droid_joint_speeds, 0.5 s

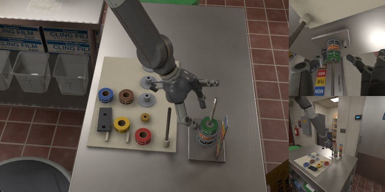R joints 4 58 -18 97 41 -3 -92, 702 -277 117, 40 -37 -84, 73 68 5, 60, tips 0 -43 176, 30 123 159, 0 41 178, -30 121 160. Torso joints 986. Base. Camera 233 -884 1137, 26 57 -78, 91 -41 1

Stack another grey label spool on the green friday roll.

[-0.78, 0.29, -0.60, -0.18, 0.35, 0.43, 0.21, 0.76, 0.000, 0.027, -0.002, 0.000, -0.006, 0.003, 0.000, -0.033, -0.004, 0.000, -0.004, 0.003, 0.004, 0.000, 0.000, 0.000]
